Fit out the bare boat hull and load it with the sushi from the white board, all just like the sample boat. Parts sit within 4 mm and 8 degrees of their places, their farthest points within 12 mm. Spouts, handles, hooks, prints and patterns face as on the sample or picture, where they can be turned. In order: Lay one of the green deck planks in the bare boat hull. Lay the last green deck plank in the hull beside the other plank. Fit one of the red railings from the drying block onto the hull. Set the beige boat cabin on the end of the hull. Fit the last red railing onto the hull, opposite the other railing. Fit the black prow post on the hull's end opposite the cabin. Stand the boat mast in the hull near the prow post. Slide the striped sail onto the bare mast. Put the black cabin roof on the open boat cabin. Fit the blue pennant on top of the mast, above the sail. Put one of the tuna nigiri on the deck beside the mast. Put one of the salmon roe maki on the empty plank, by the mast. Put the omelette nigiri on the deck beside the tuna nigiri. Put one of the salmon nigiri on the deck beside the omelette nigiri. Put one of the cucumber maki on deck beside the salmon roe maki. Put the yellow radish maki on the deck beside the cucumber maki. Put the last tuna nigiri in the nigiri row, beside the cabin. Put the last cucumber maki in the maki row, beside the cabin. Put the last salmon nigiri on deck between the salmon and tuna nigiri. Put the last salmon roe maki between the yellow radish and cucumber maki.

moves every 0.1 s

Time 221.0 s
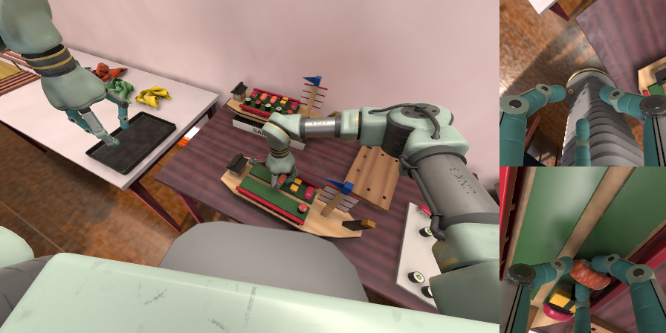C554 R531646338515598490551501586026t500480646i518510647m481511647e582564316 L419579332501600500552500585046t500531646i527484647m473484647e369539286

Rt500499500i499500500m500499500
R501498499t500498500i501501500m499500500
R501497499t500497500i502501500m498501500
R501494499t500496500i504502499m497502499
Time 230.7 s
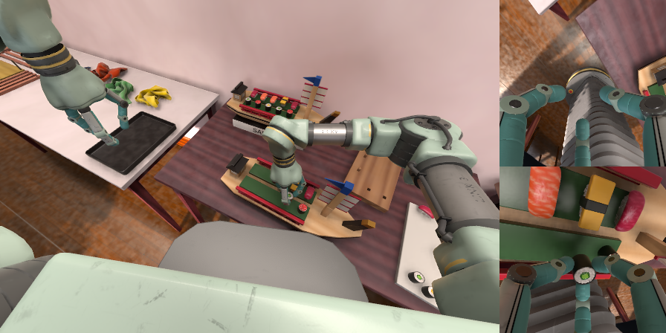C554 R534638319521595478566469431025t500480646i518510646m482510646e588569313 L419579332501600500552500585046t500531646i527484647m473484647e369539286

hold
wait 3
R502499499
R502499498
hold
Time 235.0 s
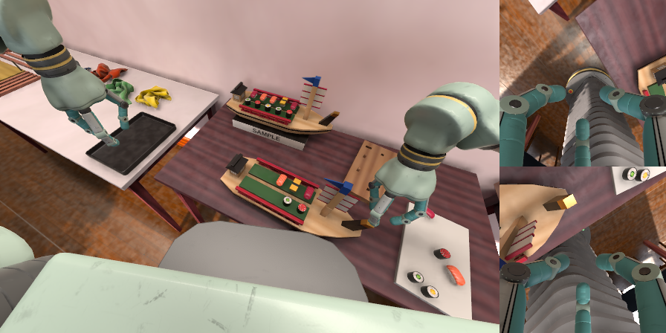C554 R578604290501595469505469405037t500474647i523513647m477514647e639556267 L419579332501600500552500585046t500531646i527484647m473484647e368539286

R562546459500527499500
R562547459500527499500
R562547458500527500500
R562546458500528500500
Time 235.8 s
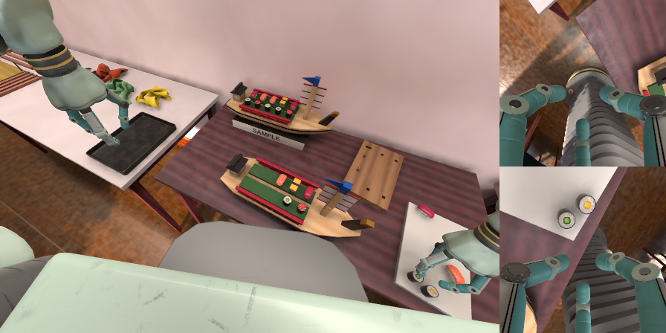C554 R620637262481595474446468422037t500474647i523513647m477514647e646552215 L419579333500600500552500585046t500531646i527484647m473484647e369539287

R540536473501518499500
R527528481500512499500
R517520488500508499500
R508510494
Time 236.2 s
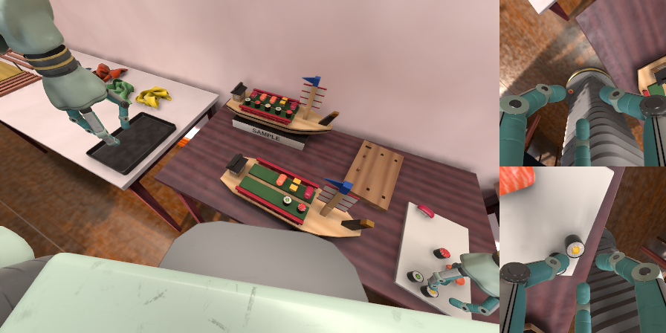C554 R631648255478595477433468433037t500474647i523513647m477514647e645551211 L419579333500600500552500585046t500531646i527484647m473484647e368539287

hold
hold
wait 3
R499499499
R498499500
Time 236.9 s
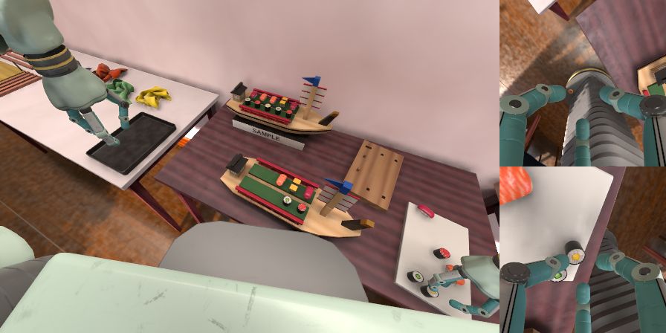C554 R632649255478595478432469434037t500474647i523513647m477514647e646551211 L419579333500600500552500585046t500531646i527484647m473484647e369539287

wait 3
R499499499
hold
hold
R499503499
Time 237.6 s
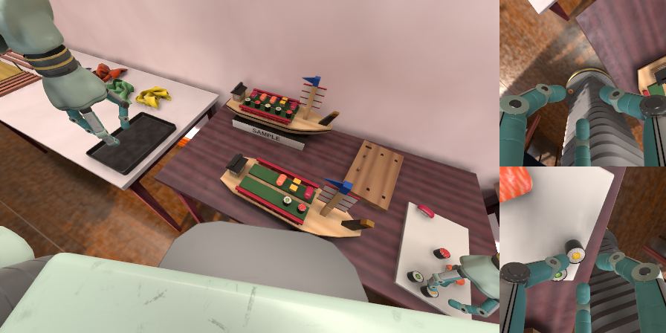C554 R632649255478595478432469434037t500474647i523513647m477514647e646551211 L419579333500600500552500585046t500531646i527484647m473484647e369539287

R499507499
R499512499501501500500
R500515499501502500500
R500516499
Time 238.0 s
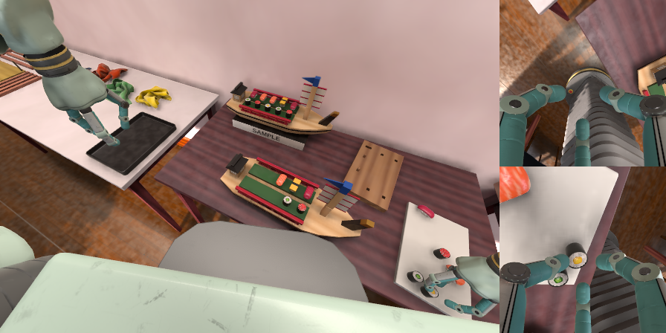C554 R632653255478595478431469434037t500474647i523513647m477514647e646552213 L419579333500600500552500585046t500531646i527484647m473484647e369539287

R500517499500502500500
R499515499
R499513499
R499507499501501500500
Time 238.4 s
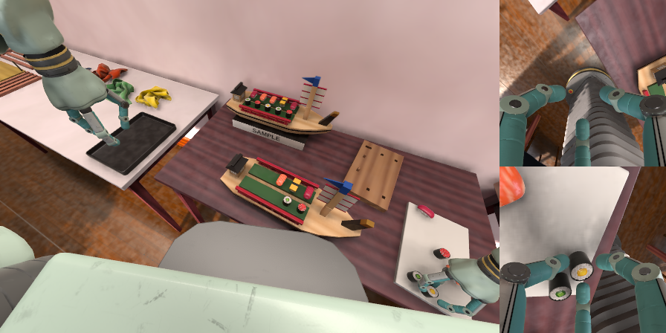C554 R631658255477595479430469435037t500474647i523513647m477514647e646554216 L419579333500600500552500585046t500531646i527484647m473484647e368539287

R499503499
hold
hold
hold
Rt500505500i495497500m505497500
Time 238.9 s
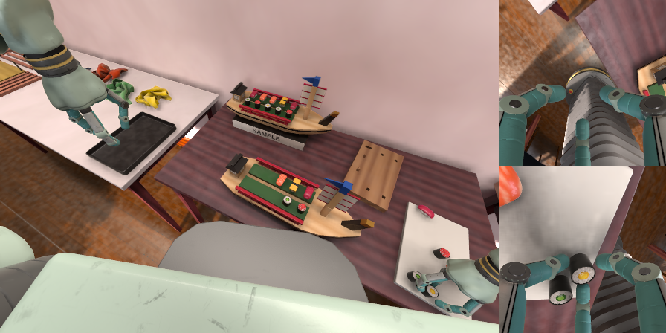C554 R631659255477595480430469436037t500474647i523513647m477514647e646554216 L419579333500600500552500585046t500531646i527484647m473484647e369539287

hold
Rt500505500i495497500m505497500
Rt500505500i495497500m505497500
Rt500501500i497498499m502498499
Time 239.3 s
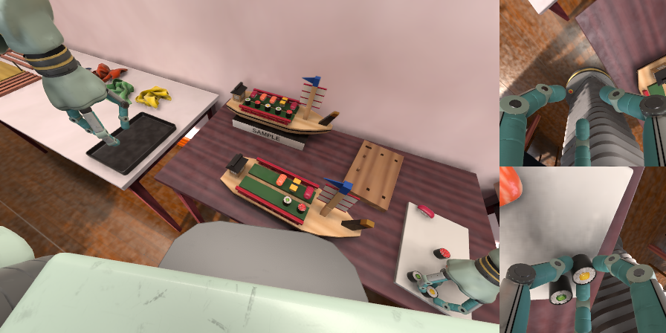C554 R631659255477595480430469436027t500479647i518511648m482511648e646554216 L419579333500600500552500585046t500531646i527484647m473484647e369539287

Rt500503498i495497497m505497497
R500495499
R499489499
R496477502500499500500
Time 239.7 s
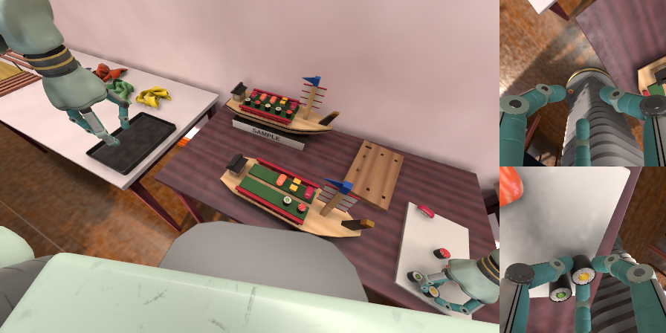C554 R631658255477595479430469436026t500479646i518510646m482510646e646554215 L419579333500600500552500585046t500531646i527484647m473484647e368539287

R489463506500497500500e499493487
R477452514500493500500e498496491
R462447523500489500500
R449446532500486500500
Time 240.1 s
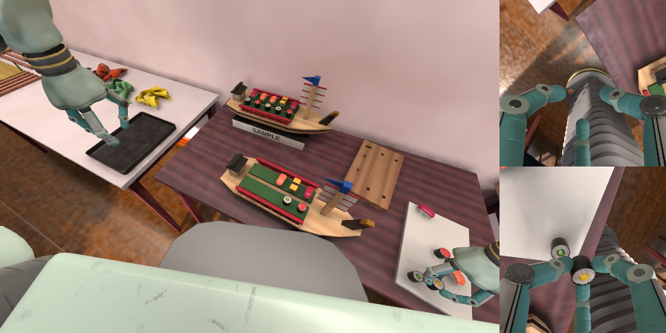C554 R624642260479595478435469430025t500479646i517510646m482510646e646551212 L419578333500600500552500585046t500531646i527484647m473484647e369539287

R442448536500484500500
R440449538500484500500
R440449538499483500500
R440449538499483500500
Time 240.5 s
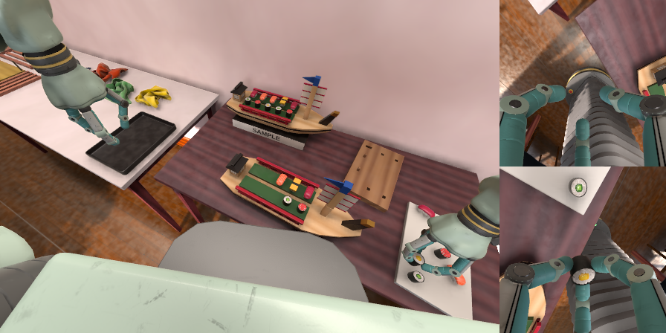C554 R604626273484595474449470419025t500479646i517510646m483510646e647555224 L419579333500600500552500585046t500531646i527484647m473484647e369539287

R440449537500483500500e494511581
R440449537500484501500e488503586
R440449537500484501500
R440449537499483500500
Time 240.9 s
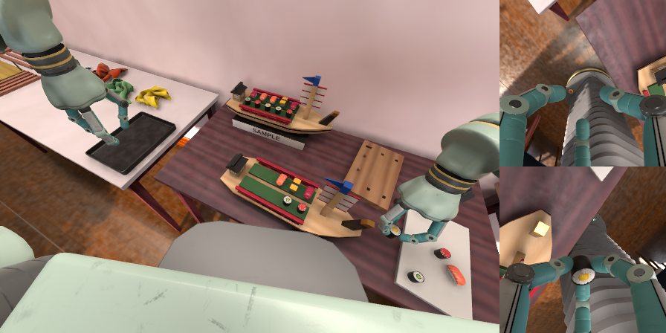C554 R585610285489595472465470411025t500479646i517510646m483510646e645558251 L419579333500600500552500585046t500531646i527484647m473484647e369539287

R439450537500483500500
R438454538500483500500
R435463539500482501500i497498499m503498499
R434480541500482500500
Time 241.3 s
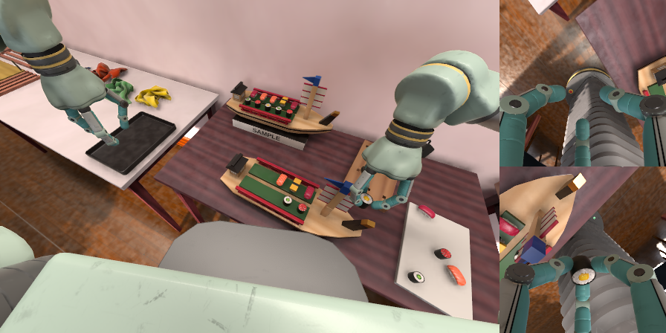C554 R568597296494595470481470407025t500479646i517510646m483510646e632553280 L419579332500600500552500585046t500531646i527484647m473484647e369539286

R432501542500481500500
R435523540500482500500
R439541538500483501500
R445553535500485501500
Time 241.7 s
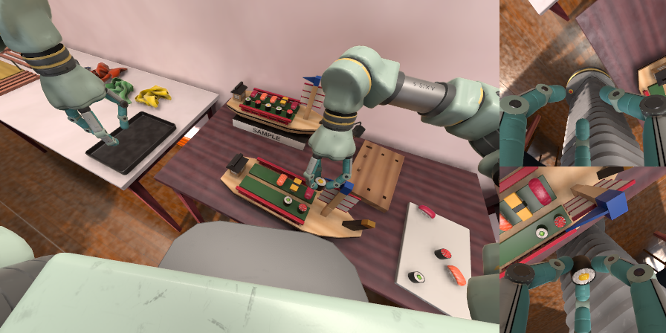C554 R544603312502595468503468405025t500479646i518510646m482510646e611553302 L419579332500600500552500585046t500531646i527484647m473484647e369539286

R449559533501486501500
R452561530501486501500
R454560529501487501500
R462557524501489500500
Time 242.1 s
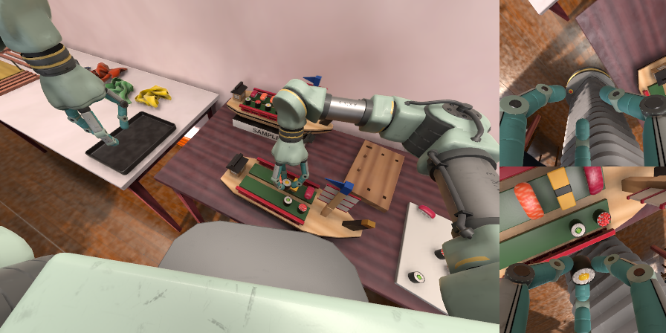C554 R528622322506595469518468407025t500479646i518510646m482510646e592562313 L419579332500600500552500585046t500531646i527484647m473484647e369539286

R474551517501492500500
R487542508
R496531503 L502498498
R500520500
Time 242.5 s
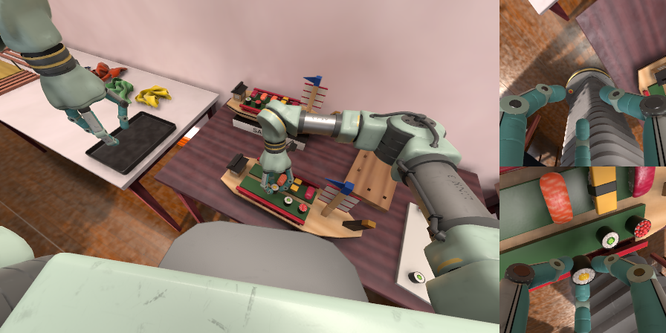C554 R523636326508595469523468408025t500479646i518510646m482510646e583570315 L419579332500600500552500585046t500531646i527484647m473484647e369538286

hold
hold
hold
hold
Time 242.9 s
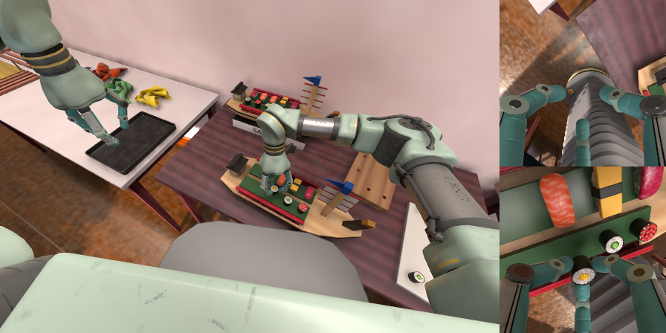C554 R523638326508595470523469408025t500479646i518510646m482510646e582571315 L419579332500600500552500585046t500531646i527484647m473484647e369538286

hold
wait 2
R502499498
R503499498
hold
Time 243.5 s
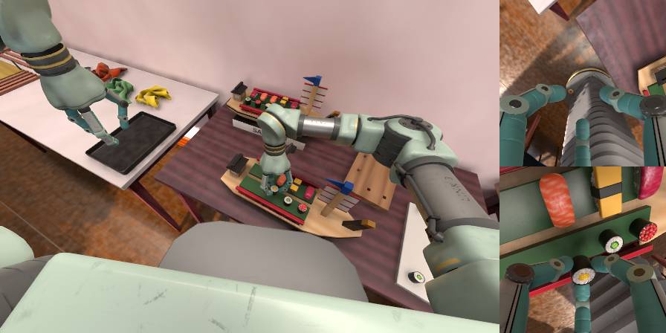C554 R523638326508595470523469408025t500479646i518510646m482510646e582572314 L419579332500600500552500585046t500531646i527484647m473484647e369539286

hold
hold
R501502499501500500500
R501506499i498497499m503499499e499509498
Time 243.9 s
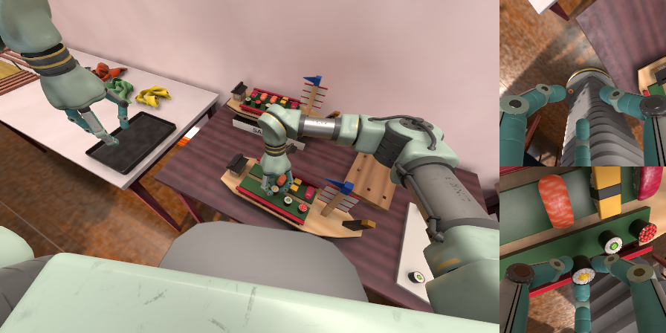C554 R523638326508595470523469408025t500479646i518510646m482510646e583572314 L419579332500600500552500585046t500531646i527484647m473484647e369539286

R501512499i498498499m502500499
R501514499501500501500
R501515500t500502500m501499500
R501513500
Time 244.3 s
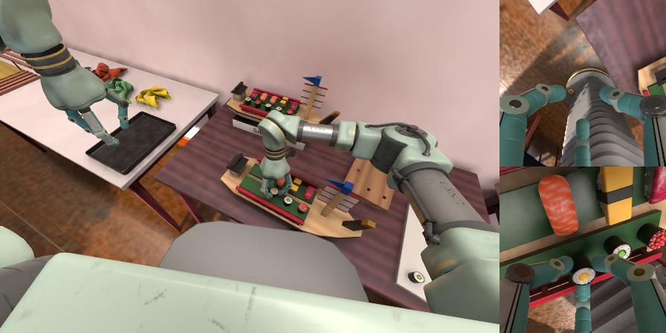C554 R523643326507595471523470407026t500479646i518510646m482511646e583576313 L419579332500600500552500585046t500531646i527484647m473484647e369539286

R501511499
R501507499t500502499i498499499
hold
hold
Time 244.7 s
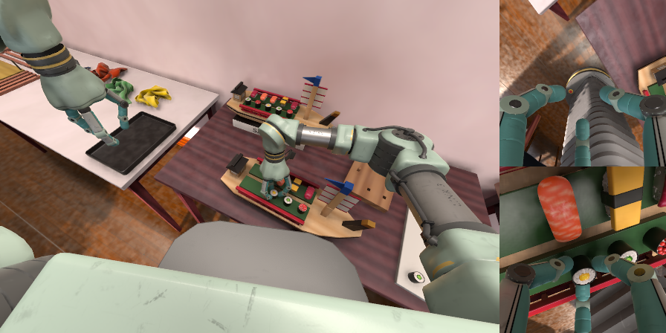C554 R523646326507595471523470407026t500479646i518510646m482511647e582578313 L419579332500600500552500585046t500531646i527484647m473484647e369539286

hold
Rt500501500i499499500m501499500
R501498499t500500501i500499500m500499500
Rt500498500i501501500m499501500
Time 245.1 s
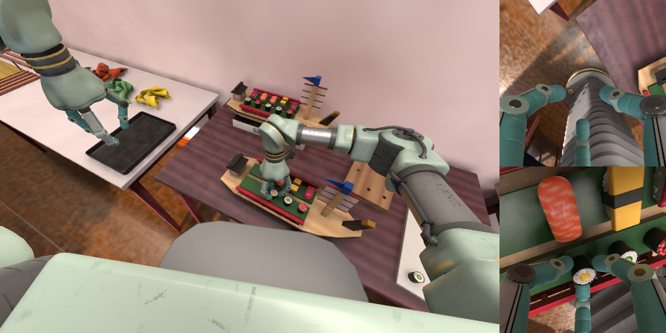C554 R523646326507596471523470407027t500479647i519510647m481511647e582578313 L419579332501600500552500585046t500531646i527484647m473484647e369539286

R501496499t500497500i502501500m497501500
R502491499t500496500i504502500m496502500
R504484499501500500500t500497500
R512473501502499500500i503502500
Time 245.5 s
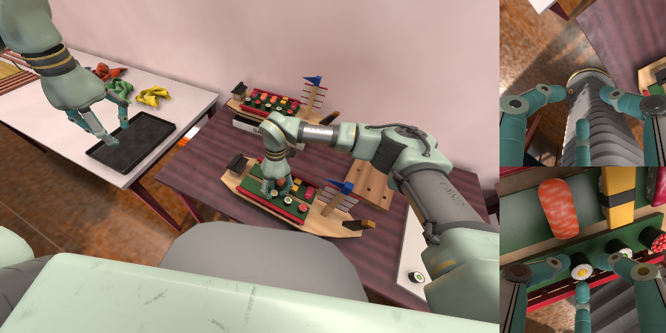C554 R524643326507596472523471407035t500475647i522512647m478513647e583576313 L419579332500600500552500585046t500531646i527484647m473484647e369539286

R523464502503498500500t500499500
R540458506504497500500
R556456508505496499500
R567456510506496499500
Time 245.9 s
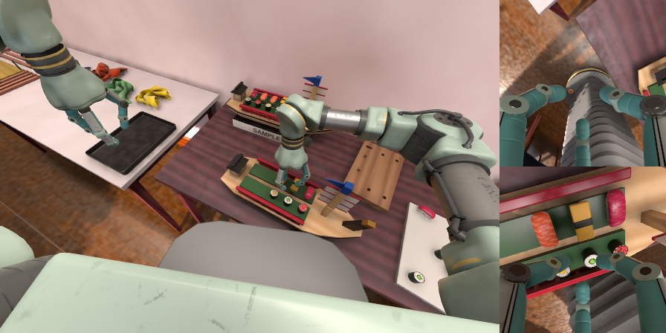C554 R534632328508597476525475407036t500474647i523513647m477513647e593566312 L419579332501600500552500585046t500531646i527484647m473484647e369539286

R572457510506495499500
R574461509507495500500
R575467508507494500500
R577483507507494500500
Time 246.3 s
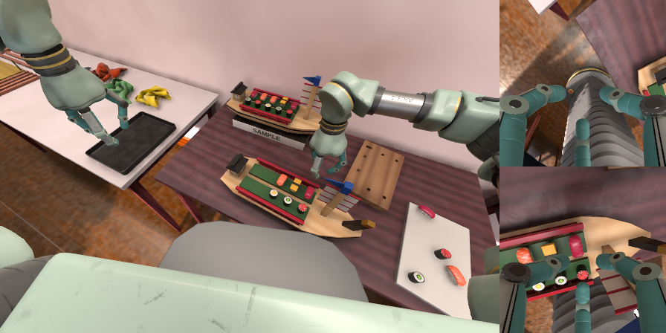C554 R561618333509598485531483407037t500474647i523513647m477513647e611554302 L419579332501600500552500585046t500531646i527484647m473484647e369539286

R579499505507494500500
R581514502508494500500
R582521499508495500500
R582524495508495500500
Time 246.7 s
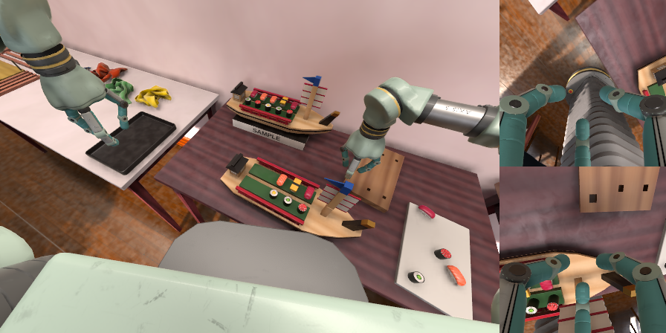C554 R587622334510599494537491408037t500474647i523513647m477513647e626552287 L419579332501600500552500585046t500531646i527484647m473484647e369539286

R581524493508494500500
R581524489508494500500
R580525486508494500500
R580525483508494501500
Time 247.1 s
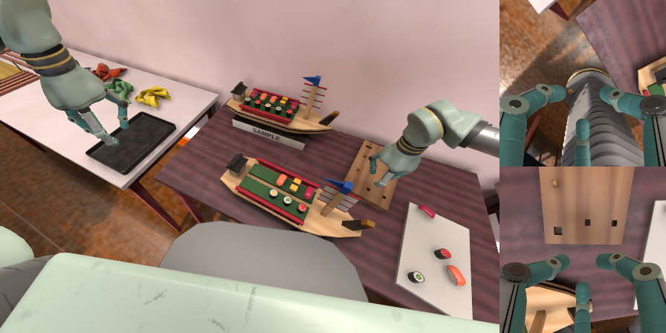C554 R610629332509600502543498410037t500474647i523513647m477513647e638556270 L419579332500600500552500585046t500531646i527484647m473484647e369539286

R579525481508494501500
R579524479509495501500
R578524477509495501500
R575523475508495501500
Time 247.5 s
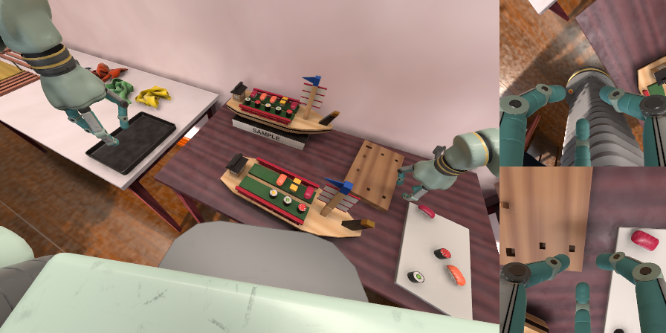C554 R639639325507599513549508413037t500474647i523513647m477513647e644559252 L419579332500600500552500585046t500531646i527484647m473484647e368539286

R571523475507495501500
R561522478506495501500
R550521482506496500500
R534517487
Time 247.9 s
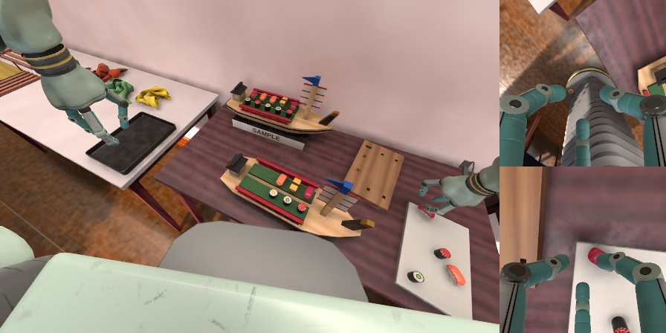C554 R659647319505598520554514417037t500474647i523513647m477513647e646561243 L419579332500600500552500585046t500531646i527484647m473484647e368539287

R521513491
R510508495
R504503497501500500500
R500500499
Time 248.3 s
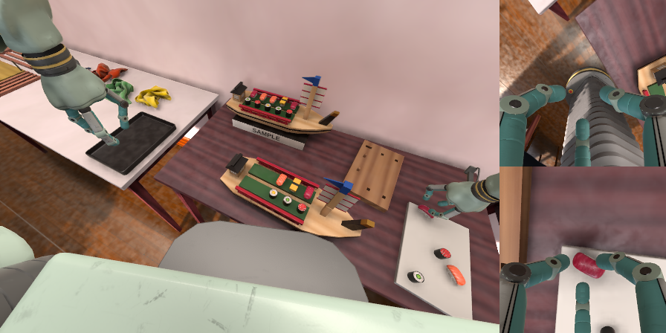C554 R663650317505598521554515417037t500474647i523513647m477513647e646563242 L419579332500600500552500585046t500531646i527484647m473484647e368539287

hold
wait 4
R498499500
R497499500
hold
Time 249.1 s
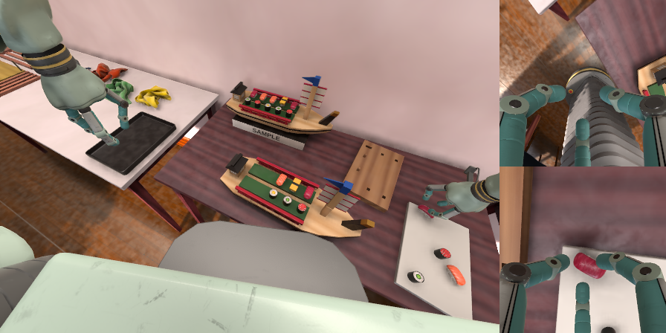C554 R662650317505597522554516417037t500474647i523513647m477513647e646563241 L419579332500600500552500585046t500531646i527484647m473484647e368539287

R498498499
hold
hold
hold
R500504499t500498500i501501500m498501500
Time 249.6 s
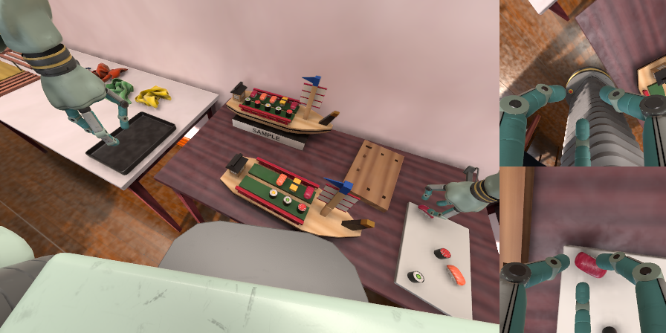C554 R662650317505598522554516417037t500474647i523513647m477513647e646562241 L419579332500600500552500585046t500531646i527484647m473484647e368539287

R500509499
R500516498499500500500
R499519498499501500500
R499520498
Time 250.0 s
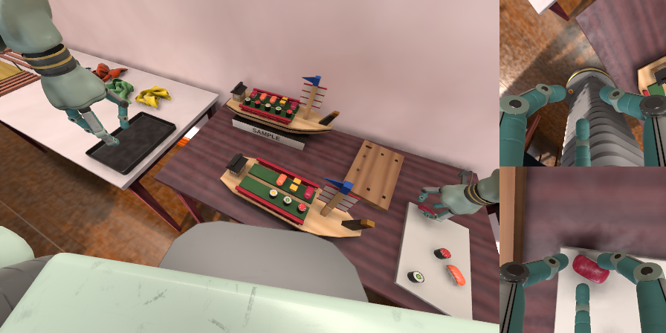C554 R662655317505598521554515417040t500472647i524514647m476514647e646564243 L419579332500600500552500585046t500531646i527484647m473484647e368539287

R500517498
R500511499
hold
hold
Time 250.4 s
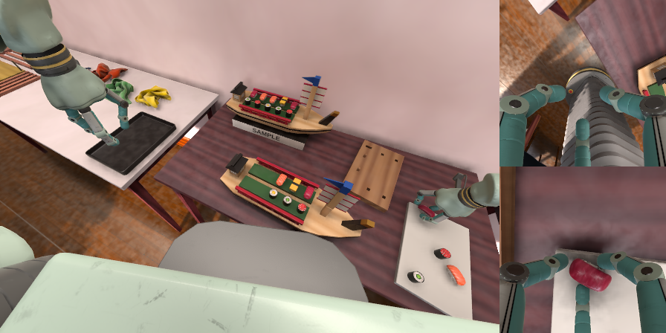C554 R662660317505598521553515417040t500472647i524514647m476514647e645566245 L419579332500600500552500585046t500531646i527484647m473484647e368539287

hold
R499498499t500504500i496498500m505497500
Rt500505500i495497500
Rt500505500m506497500
Rt500505500i495497500m506497499
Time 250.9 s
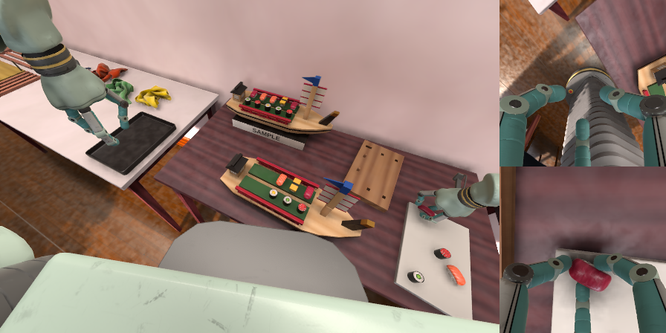C554 R662659317505598521553515417030t500477647i520512647m480511647e645566245 L419579332500600500552500585046t500531646i527484647m473484647e368539287

Rt500505500i495497500m506497499
Rt500505500i499500499m501499499
Rt500501500i497499499m502499499
Rt500503498i493497497m507497497
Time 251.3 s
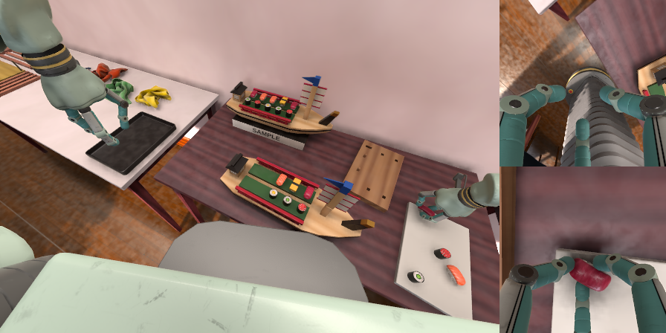C554 R662659317505598521553515417027t500480647i520511647m481511647e645566245 L419579332500600500552500585046t500531646i527484647m473484647e368539287

R499498499
R497492500500499500500
R492485501500498500500m506497498
R479477504500492500500i495497498
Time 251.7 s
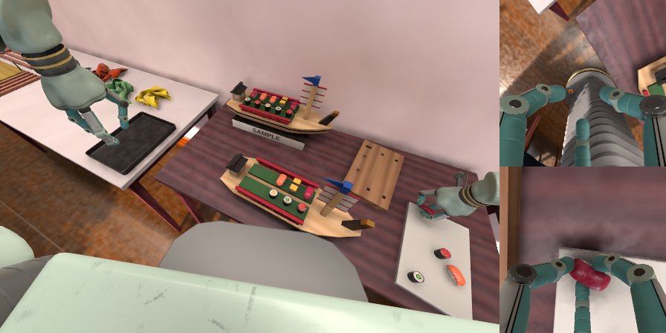C554 R661657317504598521554515417025t500480646i518510647m482510647e645566244 L419579332500600500552500585046t500531646i527484647m473484647e368539287

R463472507500486500500
R444471512500479500500
R431473515500474500500
R422476517500471500500
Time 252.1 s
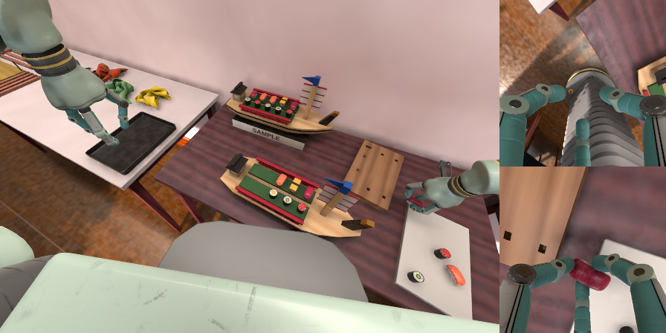C554 R643648321500598521572515432025t500480646i519510647m482510647e646563243 L419579332500600500552500585046t500531646i527484647m473484647e368539287

R418478518500469500500e496496523
R417480518500469500500e494496530
R417481518500468500500
R417482517500468501500
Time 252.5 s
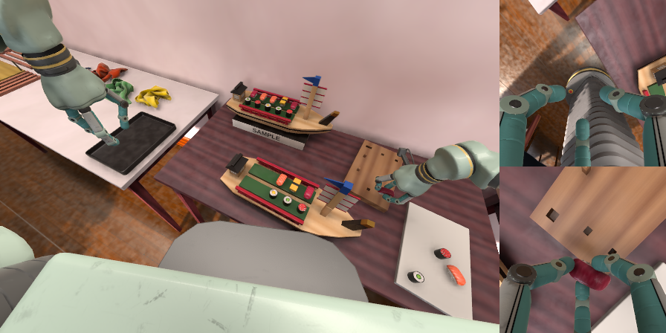C554 R616642327493598520591515462025t500480646i519510647m482510647e644562251 L419579332500600500552500585046t500531646i527484647m473484647e369539287

R417483518500468501500
R417484518500468501500
R417486518500468500500
R417488518500468500500
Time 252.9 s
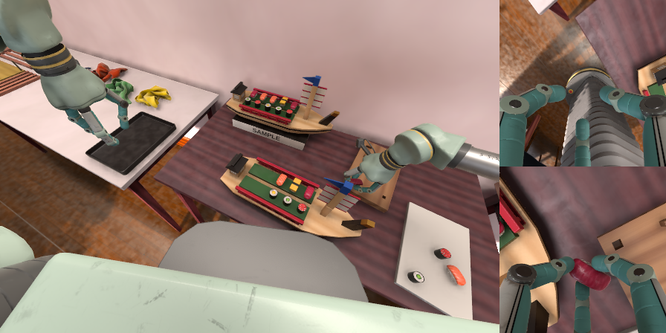C554 R592638333486598516599515492025t500480646i519510647m482510647e639562267 L419579332500600500552500585046t500531646i527484647m473484647e369539287

R416490518500468500500
R416492518500468501500
R416493518500468501500e452498562
R416495518500469501500
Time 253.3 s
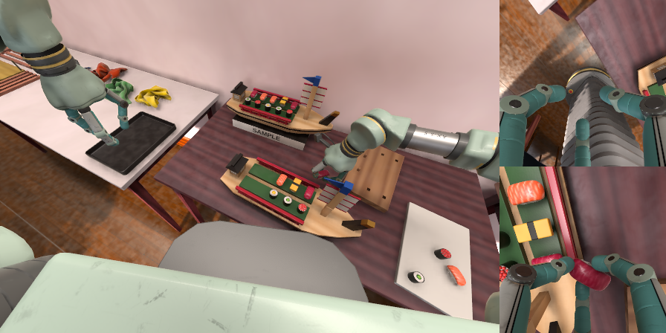C554 R561635340481598509593515532025t500480646i519510647m482510647e627562286 L419579332500600500552500585046t500531646i527484647m473484647e369539286

R416496518500468500500
R416497518500468500500
R416498518500468500500
R419500518500469501500
